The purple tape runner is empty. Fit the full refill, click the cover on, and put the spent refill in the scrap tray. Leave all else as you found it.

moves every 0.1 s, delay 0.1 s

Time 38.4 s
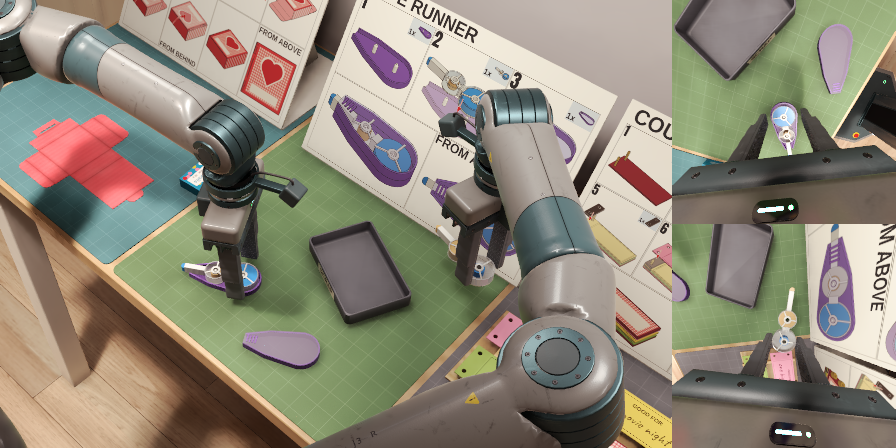C549 R553729430500600500583500555043e551661345 L472742437501600501480501402062e398668476

L521488449499499501497e540489477
L525492442e546491472
L522495448
L516499460
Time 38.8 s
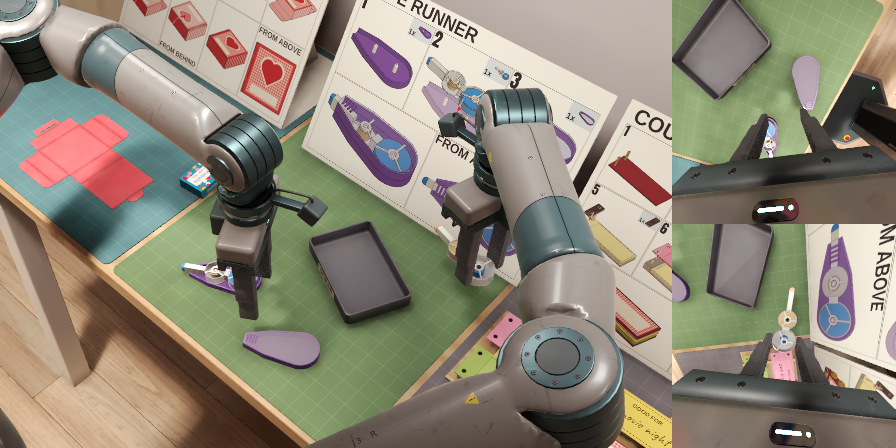C549 R553729430500600500583500555043e551661345 L479738422500600500481500402059e409665469

L509502475
L504502488
L501501495500500499500
hold
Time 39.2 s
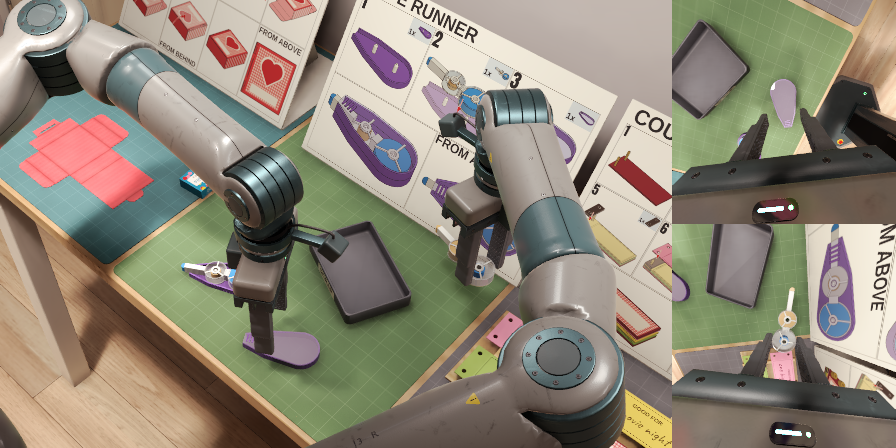C549 R553729430500600500583500555043e551660345 L484738411500600500481500402059e417664463

hold
hold
hold
hold
L498507499
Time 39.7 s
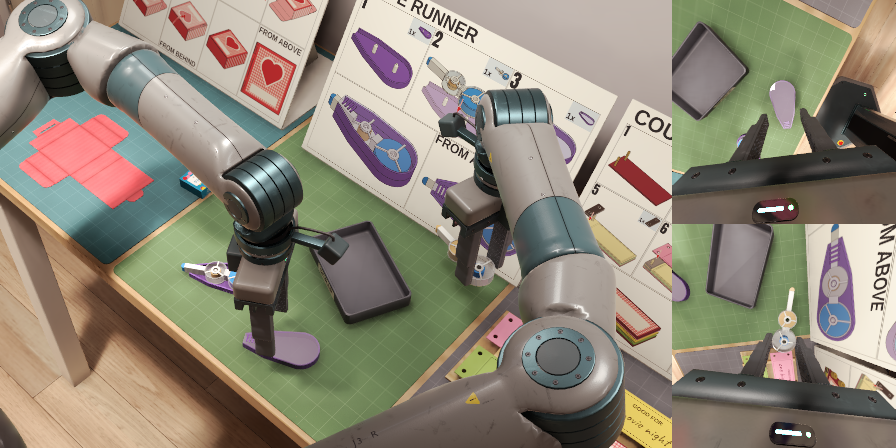C549 R553729430500600500583500555043e551660345 L484738411500600500481500402059e418664463

L498516498
L498521498
L499519499
L499514499
